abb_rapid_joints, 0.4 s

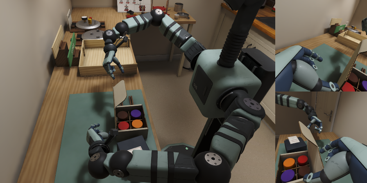R joints 128 48 49 90 12 -56 -42, 493 -134 1103, -46 49 -74, 66 75 9, 39, tips 13 4 105, 12 74 106, 5 36 62, -8 34 56. L joints 99 45 72 70 21 -58 -36, 563 134 1042, -51 -72 -47, -83 56 4, 40, tips 13 -3 104, 13 -75 106, 5 -37 62, -9 -34 55. Torso joints 719. Base. Camera 534 580 1619, -15 -74 -66, -99 16 5
T_ROB_R: MoveAbsJ [128.0,48.2,49.5,90.0,12.3,-56.4,-42.1], vmax, fine, tool0;
T_ROB_R: g_MoveTo 39.3;
T_ROB_R: Set_thumb [13.0,3.5,104.8];
T_ROB_R: Set_index [12.3,74.5,105.6];
T_ROB_R: Set_middle [5.3,36.5,62.2];
T_ROB_R: Set_ring [-8.1,33.5,55.6];
T_ROB_L: MoveAbsJ [99.5,44.7,72.5,69.5,21.3,-57.9,-36.2], vmax, fine, tool0;
T_ROB_L: g_MoveTo 40.1;
T_ROB_L: Set_thumb [12.6,-3.1,104.5];
T_ROB_L: Set_index [12.7,-74.6,105.5];
T_ROB_L: Set_middle [5.5,-36.8,62.5];
T_ROB_L: Set_ring [-8.6,-33.8,55.1];
Set_torso [718.7];
Set_base [0.0,0.0,0.0];

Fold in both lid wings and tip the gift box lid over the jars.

T_ROB_R: MoveAbsJ [105.7,44.5,60.3,69.9,5.4,-60.7,-26.6], vmax, fine, tool0;
T_ROB_R: g_MoveTo 39.5;
T_ROB_R: Set_thumb [13.5,2.9,104.8];
T_ROB_R: Set_index [12.4,74.5,105.6];
T_ROB_R: Set_middle [5.3,36.4,62.2];
T_ROB_R: Set_ring [-8.0,33.5,55.6];
T_ROB_L: MoveAbsJ [99.5,44.9,72.5,69.8,21.4,-57.8,-36.2], vmax, fine, tool0;
T_ROB_L: g_MoveTo 39.8;
T_ROB_L: Set_thumb [12.6,-2.9,104.5];
T_ROB_L: Set_index [12.7,-75.3,105.5];
T_ROB_L: Set_middle [5.5,-36.8,62.6];
T_ROB_L: Set_ring [-8.6,-33.8,55.2];
Set_base [-0.1,-0.1,0.0];
